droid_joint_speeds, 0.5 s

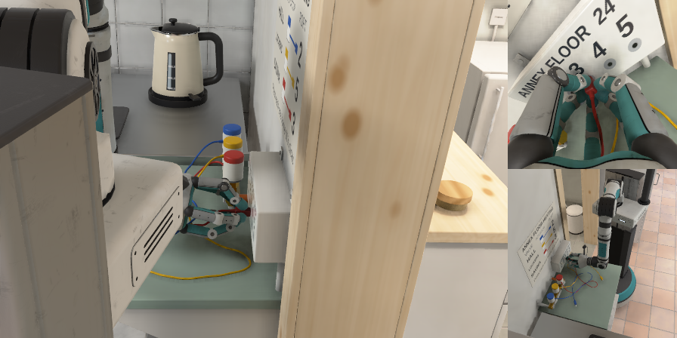R joints -21 69 110 -84 78 4, 491 -93 97, 26 -94 -21, 2 23 -97, 7, tips 0 -17 144, 12 -1 145, 5 7 142, -5 6 143, -11 -2 144. Torso joints 859. Base. Camera -324 -282 625, 87 18 -46, 23 -97 6

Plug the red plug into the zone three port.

[0.00, 0.00, 0.00, 0.00, 0.00, 0.00, 1.00, 0.000, -0.037, 0.033, 0.056, -0.019, 0.059, 0.032, 0.044, 0.052, -0.032, 0.046, 0.054, -0.056, -0.016, 0.056, 0.000, 0.000, 0.000, 0.002]
